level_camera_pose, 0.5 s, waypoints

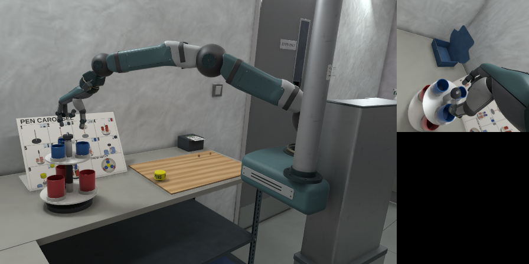R -418 260 1061, 0 100 0, -98 0 22, 40, tips 15 9 124, 14 85 125, 6 43 74. Camera 564, 2 24 97, 100 -7 0
R395565515500600500402500522040t500500500i500500500m500500500

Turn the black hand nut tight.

R391565519500600500402500520040
